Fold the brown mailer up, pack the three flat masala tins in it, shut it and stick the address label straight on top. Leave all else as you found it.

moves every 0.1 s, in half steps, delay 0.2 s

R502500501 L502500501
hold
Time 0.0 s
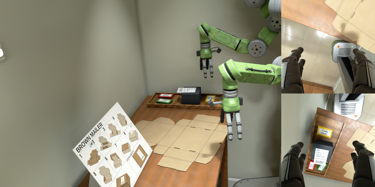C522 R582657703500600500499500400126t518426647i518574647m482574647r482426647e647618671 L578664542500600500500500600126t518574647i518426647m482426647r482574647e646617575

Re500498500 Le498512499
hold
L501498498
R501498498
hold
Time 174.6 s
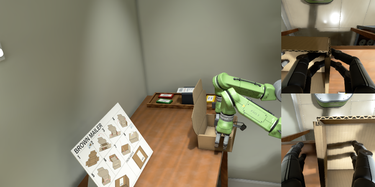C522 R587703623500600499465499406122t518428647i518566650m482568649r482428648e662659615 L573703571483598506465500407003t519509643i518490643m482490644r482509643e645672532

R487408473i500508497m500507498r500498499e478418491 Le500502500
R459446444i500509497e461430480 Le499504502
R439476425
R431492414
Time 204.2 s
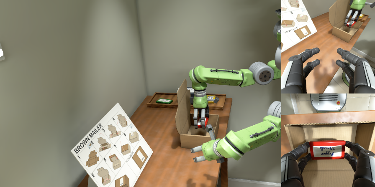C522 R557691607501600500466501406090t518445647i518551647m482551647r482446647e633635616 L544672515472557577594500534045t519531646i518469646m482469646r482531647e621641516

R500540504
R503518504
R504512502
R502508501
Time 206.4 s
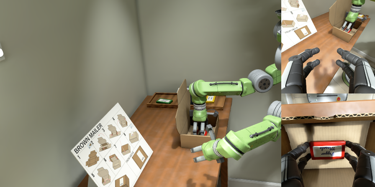C522 R556707607500600500466500406094t518443647i518553647m482554647r482444647e632645616 L544672515472557577594500534045t519531646i518469646m482469646r482531647e621641516

hold
Rt500497500r500496500
Rr500501500
Rr500503500
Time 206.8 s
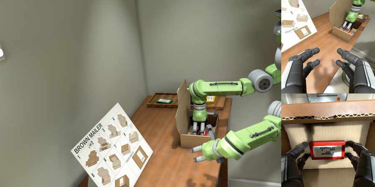C522 R556707607500600500466500406110t518436647i518562647m482562647r482435647e633645616 L544672515472557577594500534045t519531646i518469646m482469646r482531647e621641516

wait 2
R502496501
R504466502
R507424504
R515402514
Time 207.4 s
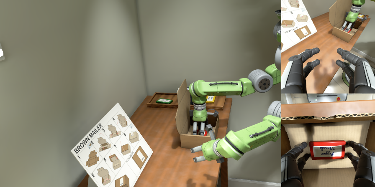C522 R556706607500600500466500406110t518436647i518562647m482563647r482437647e633644616 L544672515472557577594500534045t519531646i518469646m482469646r482531647e621641516

R521404530
R529432557499500497500
R537464583500500496500
R540486598500500496500
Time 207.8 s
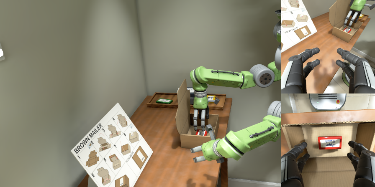C522 R559686611499600499466499406110t518436647i518562647m482563647r482437647e636636618 L544672515472557577594500534045t519531646i518469646m482469646r482531647e621641516

R540496603498500495500
R538498602498500495500
R534498602501500494500
R521496605501500494500
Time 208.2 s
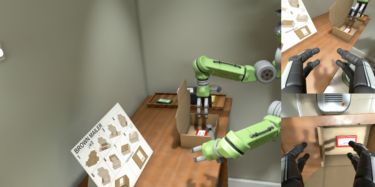C522 R566683629502600498466499406110t518436647i518562647m482563647r482437647e640636622 L544672515472557577594500534045t519531646i518469646m482469646r482531647e621641516

R509492607500500496500
R498490606498500495500
R492488606499500493500
R488486608501500494500
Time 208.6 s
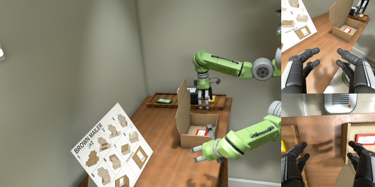C522 R571682655506600497466499406110t518436647i518562647m482563647r482437647e636633632 L544672515472557577594500534045t519531646i518469646m482469646r482531647e621641516

R489486606500500496500
R493490572
R498494530503500499500
hold
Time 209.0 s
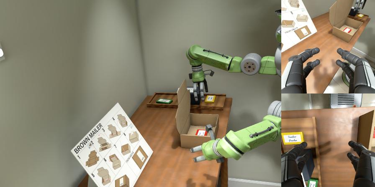C522 R568680678511599495466499406110t518436647i518562647m482563647r482437647e627629643 L544672515472557577594500534045t519531646i518469646m482469646r482531647e621641516

hold
hold
hold
R500500500
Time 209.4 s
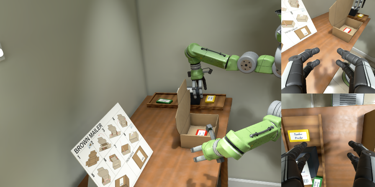C522 R568679679511599496466500406110t518436647i518562647m482563647r482437647e627629643 L544672515472557577594500534045t519531646i518469646m482469646r482531647e621641516

R498500499
hold
hold
hold
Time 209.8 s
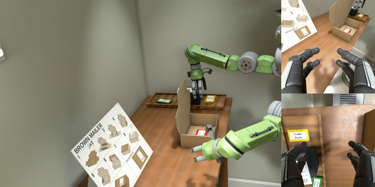C522 R568679679511599496466500406110t518436647i518562647m482563647r482437647e626629643 L544672515472557577594500534045t519531646i518469646m482469646r482531647e621641516

B503496500
B511487500
B522475501
B530465501
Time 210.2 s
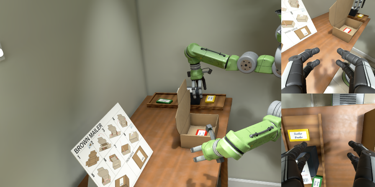C522 R567679681511599497466501406110t518436647i518562647m482563647r482437647e625629646 L544672516472557577594500534045t519531646i518469646m482469646r482531647e620641519

B535459500
B537457500
B536459501
B531465501
